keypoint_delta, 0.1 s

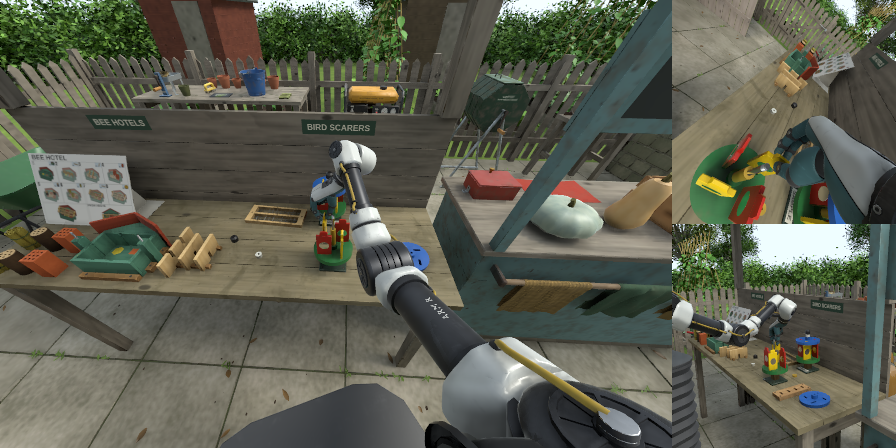R -37 486 562, 0 100 1, -100 0 3, 4, tips 15 37 125, 24 56 125, 6 55 126, -10 43 56, -22 41 51. Base. Camera 689, 0 68 73, 100 0 0

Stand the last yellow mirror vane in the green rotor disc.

R500500500495501501504501500t501511496i499496499m500494497r500500500l500500500 B500500500
